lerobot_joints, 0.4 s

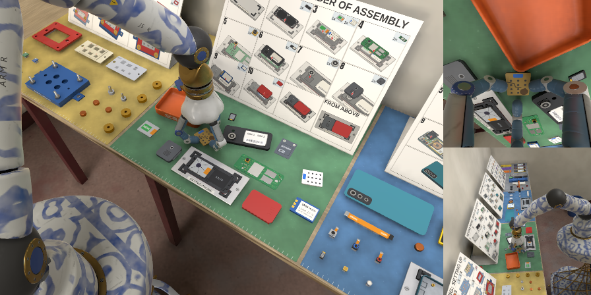R joints -46 49 -41 108 38 41 27, 487 78 3, -3 -12 -99, 72 -69 6, 35, tips 0 -26 133, 24 15 133, -19 11 131. Torso joints 538. Base. Camera 141 -272 647, 44 39 -81, 65 -76 -1
{"j1.pos": -45.6, "j2.pos": 49.0, "j3.pos": -41.5, "j4.pos": 108.0, "j5.pos": 37.8, "j6.pos": 41.5, "j7.pos": 27.5, "grip.pos": 25, "thumb_x.pos": 0.0, "thumb_y.pos": -25.9, "thumb_z.pos": 133.0, "index_x.pos": 24.3, "index_y.pos": 15.3, "index_z.pos": 132.8, "middle_x.pos": -19.4, "middle_y.pos": 11.5, "middle_z.pos": 130.9, "t1.pos": 537.7, "forward.pos": 0.0, "left.pos": 0.0, "turn_left.pos": 0.0}

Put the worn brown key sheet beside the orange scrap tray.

{"j1.pos": -45.5, "j2.pos": 49.0, "j3.pos": -41.3, "j4.pos": 108.2, "j5.pos": 38.0, "j6.pos": 41.1, "j7.pos": 27.3, "grip.pos": 25, "thumb_x.pos": 0.0, "thumb_y.pos": -26.9, "thumb_z.pos": 133.0, "index_x.pos": 25.3, "index_y.pos": 15.3, "index_z.pos": 132.8, "middle_x.pos": -19.8, "middle_y.pos": 11.5, "middle_z.pos": 130.7, "t1.pos": 537.8, "forward.pos": 0.2, "left.pos": -0.1, "turn_left.pos": 0.0}
